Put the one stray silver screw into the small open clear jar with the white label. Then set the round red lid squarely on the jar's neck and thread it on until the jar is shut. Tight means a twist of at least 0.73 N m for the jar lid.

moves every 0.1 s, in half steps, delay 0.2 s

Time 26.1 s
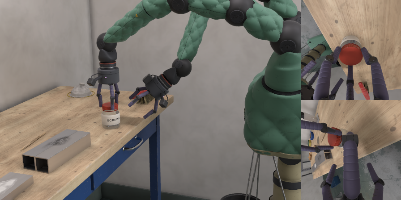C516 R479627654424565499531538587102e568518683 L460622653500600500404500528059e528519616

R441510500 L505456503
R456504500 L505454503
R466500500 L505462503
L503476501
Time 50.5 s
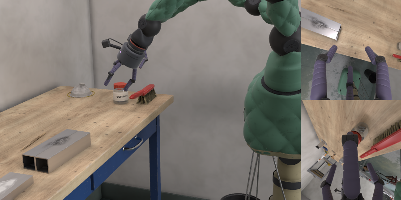C516 R475600744452577458558564550102e579516741 L468590617448583521469459586078e561481580

done
